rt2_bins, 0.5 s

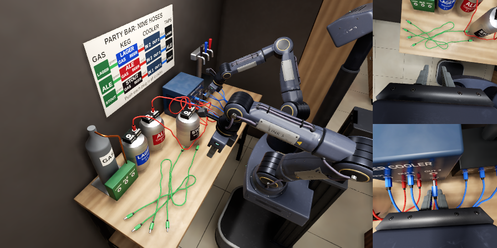R 570 -276 926, 43 -1 -90, -2 -100 0, 14. L 276 329 1163, 26 1 -97, 4 -100 0, 31. Base. Camera 106 814 1759, 36 -64 -68, -86 -50 1

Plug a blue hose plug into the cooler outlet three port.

0 138 128 128 128 128 128 255 128 128 128 128 128 128 183 128 128 128
